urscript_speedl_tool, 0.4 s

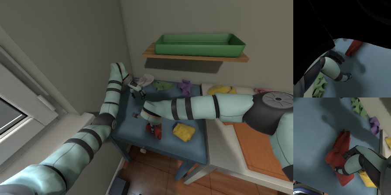R 4 485 264, -16 94 -30, 45 34 83, 13, tips 13 25 105, 17 50 105, 3 49 105. L -85 417 449, 0 100 0, -96 0 29, 40, tips 13 -13 104, 18 -65 105, 4 -66 105. Base. Head 17 29. Camera 1259, -5 68 73, 100 8 0

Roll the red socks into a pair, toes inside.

speedl(in_tool([0.009, -0.016, -0.002, 0.35, -0.10, -0.20]), a=5) # right
rq_move(224) # right
set_thumb([0.000, 0.000, 0.000]) # right
set_index([0.000, 0.000, 0.000]) # right
set_middle([0.000, 0.000, 0.000]) # right
speedl(in_tool([0.000, 0.000, 0.000, 0.00, 0.00, 0.00]), a=5) # left
rq_move(130) # left
set_thumb([0.000, 0.000, 0.000]) # left
set_index([0.000, 0.000, 0.000]) # left
set_middle([0.000, 0.000, 0.000]) # left
set_base([0.000, 0.000, 0.000])
set_head([0.00, 0.00])
